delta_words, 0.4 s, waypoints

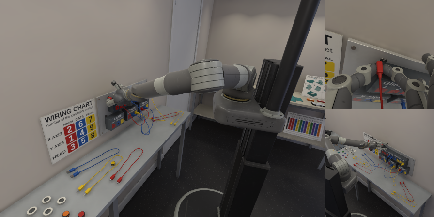R -290 393 980, -70 39 60, 48 -37 79, 8, tips 0 -17 176, 30 95 176, 0 14 179, -30 95 176. Base. Camera 1523, 2 41 91, 100 -6 0

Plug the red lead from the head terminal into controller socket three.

R right 4 up 3 near 3 tipaway 0 close 8t500507498i500501499m500489496r500500500 B500500500
